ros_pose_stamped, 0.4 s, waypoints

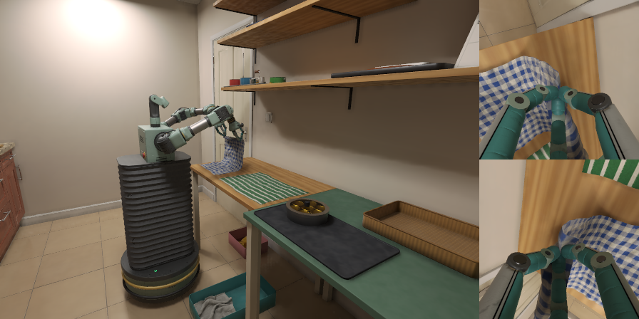R 635 -57 251, 48 0 -88, -85 26 -46, 0, tips 0 -7 147, 9 6 147, -4 2 145. L 634 207 252, 48 0 -88, 85 26 46, 0, tips 0 7 147, 7 -5 146, -7 -5 147. Base. Camera -319 -1680 546, 49 84 -24, 86 -50 1
right_pose: {position: {x: 0.6354, y: -0.0571, z: 0.2514}, orientation: {x: -0.591, y: 0.768, z: -0.150, w: 0.196}}
right_gripper: {position: 0.0000}
right_thumb: {thumb_x: 0.0000, thumb_y: -0.0069, thumb_z: 0.1465}
right_index: {index_x: 0.0094, index_y: 0.0063, index_z: 0.1466}
right_middle: {middle_x: -0.0043, middle_y: 0.0021, middle_z: 0.1454}
left_pose: {position: {x: 0.6340, y: 0.2067, z: 0.2520}, orientation: {x: 0.588, y: 0.770, z: 0.150, w: 0.197}}
left_gripper: {position: 0.0002}
left_thumb: {thumb_x: 0.0000, thumb_y: 0.0071, thumb_z: 0.1467}
left_index: {index_x: 0.0074, index_y: -0.0045, index_z: 0.1461}
left_middle: {middle_x: -0.0067, middle_y: -0.0053, middle_z: 0.1467}
base: {forward: 0.0000, left: 0.0000, turn_left: 0.000}

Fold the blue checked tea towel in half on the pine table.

right_pose: {position: {x: 0.6678, y: -0.0568, z: 0.2144}, orientation: {x: -0.591, y: 0.768, z: -0.148, w: 0.194}}
right_gripper: {position: 0.0265}
right_thumb: {thumb_x: 0.0000, thumb_y: 0.0166, thumb_z: 0.1314}
right_index: {index_x: -0.0185, index_y: -0.0106, index_z: 0.1239}
right_middle: {middle_x: 0.0225, middle_y: -0.0131, middle_z: 0.1227}
left_pose: {position: {x: 0.6665, y: 0.2076, z: 0.2145}, orientation: {x: 0.591, y: 0.774, z: 0.138, w: 0.180}}
left_gripper: {position: 0.0281}
left_thumb: {thumb_x: 0.0000, thumb_y: -0.0167, thumb_z: 0.1312}
left_index: {index_x: -0.0206, index_y: 0.0112, index_z: 0.1238}
left_middle: {middle_x: 0.0227, middle_y: 0.0133, middle_z: 0.1222}
base: {forward: 0.0007, left: 0.0003, turn_left: 0.000}
